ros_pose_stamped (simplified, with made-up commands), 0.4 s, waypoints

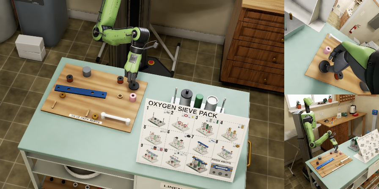R 454 -360 72, 0 0 -100, 56 -83 0, 22, tips 15 28 124, 24 66 125, 6 65 125, -10 40 66. Base. Camera 1471 -1109 1500, -50 39 -78, 58 81 4
pose: {position: {x: 0.4541, y: -0.3596, z: 0.0716}, orientation: {x: 0.956, y: 0.293, z: -0.001, w: 0.000}}
gripper: {position: 0.0222}
thumb: {thumb_x: 0.0150, thumb_y: 0.0283, thumb_z: 0.1244}
index: {index_x: 0.0237, index_y: 0.0657, index_z: 0.1251}
middle: {middle_x: 0.0065, middle_y: 0.0653, middle_z: 0.1252}
ring: {ring_x: -0.0099, ring_y: 0.0402, ring_z: 0.0661}
base: {forward: 0.0000, left: 0.0000, turn_left: 0.000}

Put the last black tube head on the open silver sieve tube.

pose: {position: {x: 0.4541, y: -0.3596, z: 0.0405}, orientation: {x: 0.947, y: 0.321, z: -0.001, w: 0.000}}
gripper: {position: 0.0221}
thumb: {thumb_x: 0.0152, thumb_y: 0.0278, thumb_z: 0.1244}
middle: {middle_x: 0.0065, middle_y: 0.0650, middle_z: 0.1252}
ring: {ring_x: -0.0099, ring_y: 0.0403, ring_z: 0.0659}
